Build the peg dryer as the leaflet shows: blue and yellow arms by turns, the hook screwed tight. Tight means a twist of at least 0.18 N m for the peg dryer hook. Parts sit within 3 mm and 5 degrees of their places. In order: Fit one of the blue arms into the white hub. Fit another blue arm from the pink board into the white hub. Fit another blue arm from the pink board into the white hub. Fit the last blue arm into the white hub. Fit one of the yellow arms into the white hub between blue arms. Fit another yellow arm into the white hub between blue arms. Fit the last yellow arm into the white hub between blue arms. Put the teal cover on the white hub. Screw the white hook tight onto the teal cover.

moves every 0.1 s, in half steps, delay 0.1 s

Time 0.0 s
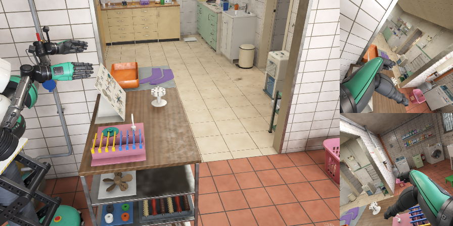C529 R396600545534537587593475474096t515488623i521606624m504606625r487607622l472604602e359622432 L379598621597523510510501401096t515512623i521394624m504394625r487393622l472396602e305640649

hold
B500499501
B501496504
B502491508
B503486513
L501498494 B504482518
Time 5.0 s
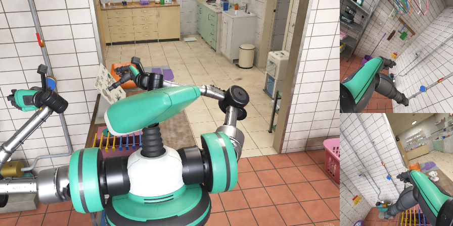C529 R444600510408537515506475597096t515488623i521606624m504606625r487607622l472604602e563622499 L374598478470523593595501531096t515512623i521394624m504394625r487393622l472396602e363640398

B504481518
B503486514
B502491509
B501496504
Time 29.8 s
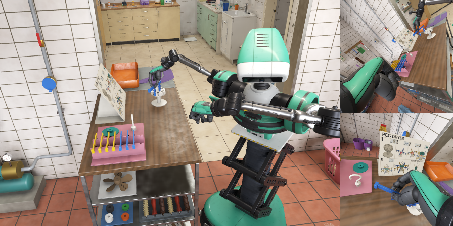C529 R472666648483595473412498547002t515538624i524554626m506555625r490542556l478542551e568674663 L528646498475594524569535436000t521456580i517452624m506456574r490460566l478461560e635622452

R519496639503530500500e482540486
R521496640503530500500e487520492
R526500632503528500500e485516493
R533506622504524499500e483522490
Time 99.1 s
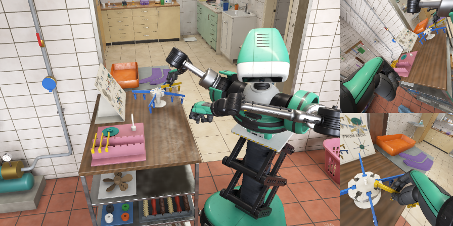C529 R493692698469594484450498587002t515538624i524555625m506555625r490543556l478542551e506615611 L528647498475594524569535436000t521456580i517452624m506456574r490460566l478461560e635622452

hold
hold
R502504499502498496500
R502510499505496494500
R502512499
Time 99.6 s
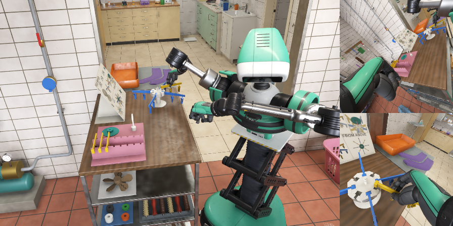C529 R493693698471594485450498586002t515538624i524555625m506555625r490543556l478542551e506615611 L528647498475594524569535436000t521456580i517452624m506456574r490460566l478461560e635622452

R500510500
R500508500
R500508500
hold
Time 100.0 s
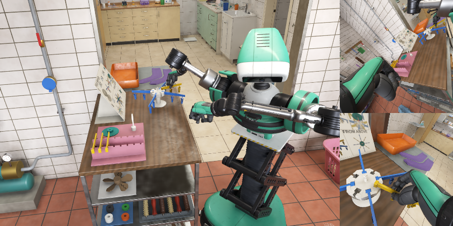C529 R493695698472595486449498586002t515538624i524555625m506555625r490543556l478542551e506616611 L528647498475594524569535436000t521456580i517452624m506456574r490460566l478461560e635622452

hold
hold
R500506500504500495500t501513495i498493497m500493496l500500501
R500514500506500491500t502521491i497489495m499489494r500500501
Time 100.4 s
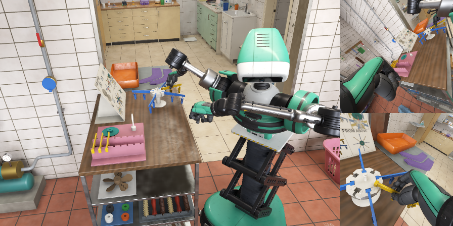C529 R493696698473595487449498586002t515538624i524555625m506555625r490543556l478542551e506616611 L528647498475594524569535436000t521456580i517452624m506456574r490460566l478461560e635622452

R500520500504500492500t503526488i497486494m499486492
R502518499t503527488
R503512498500506500500r500500499
R505504497500512500500t503526488l501500499
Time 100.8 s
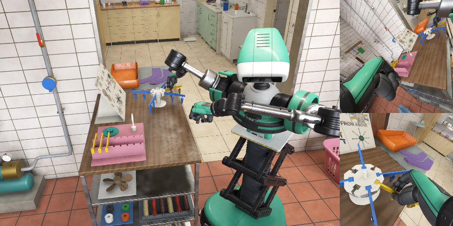C529 R493700698476596489450498587000t514539624i524554625m506554625r490543557l478542551e505617611 L528647498475594524569535436000t521456580i517452624m506456574r490460566l478461560e635622452

R507500490500522500500
R511500485500532500500
R512498479500542500500
R511498477500546500500e504480448
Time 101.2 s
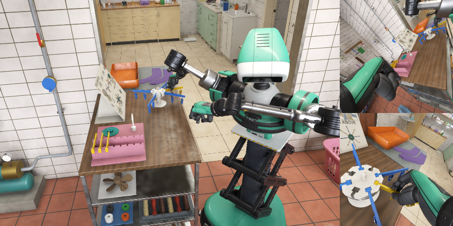C529 R495700695474596494469498595000t514539624i524553625m506554625r490543556l478542551e504615604 L528647498475594524569535436000t521456580i517452624m506456574r490460566l478461560e635622452

R510498473502550499500e508478443
R511500467500550500500
R509500461499550498500
R505502459499550498500t505526488m499484491e523468454
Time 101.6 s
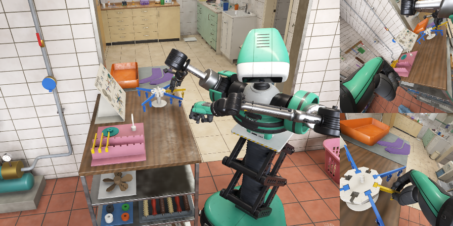C529 R497700689474597503504498600000t513539624i524553625m506555625r490543556l478542551e507610592 L528647498475594524569535436000t521456580i517452624m506456574r490460566l478461560e635622452

R499500461500546500500e510490446
R494498465501540502500e482540427
R491498467498538501500m496486493
R490500465497538500500
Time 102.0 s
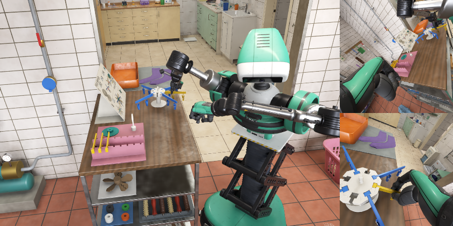C529 R497700682475596511533498595000t514539624i524552625m509555625r490543556l478542551e505615578 L528646498475594524569535436000t521456580i517452624m506456574r490460566l478461560e636622452

R492502469499534498500t502515494i498494497m497492496
R495500479500526500500t500501500i500499500m500499499
R497500490498516501500t500499500i500501500m501500499
R499500496t500498500i500501500m501501499
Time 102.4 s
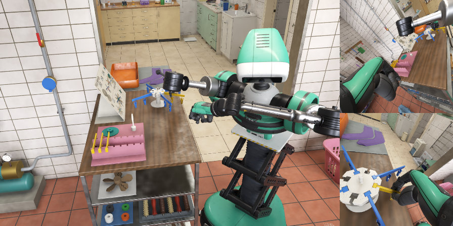C529 R496700678478596515550498587003t514537624i525554625m509556626r490543556l478542551e501631567 L528647498475594524569535436000t521456580i517452624m506456574r490460566l478461560e635622452

Ri500502499m501501499
Rt501498500i500503500m501502500
Rt501495500i500506500m500506500r500499502l500499501
R500498500t501496500m498505500r500498506l501498505
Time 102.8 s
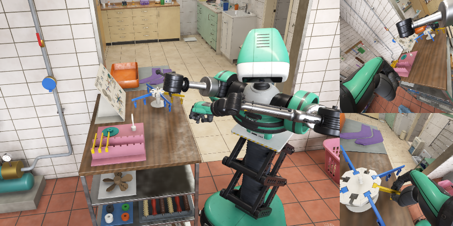C529 R496700677478596515550498586009t514534624i524557625m510559625r490543556l478542551e501631567 L528647498475594524569535436000t521456580i517452624m506456574r490460566l478461560e635622452

Rm497503500r500499505l500498504
Rr500499503l500498506
Rm498499500r500500502l500499504
R500498500i499501500l501499504
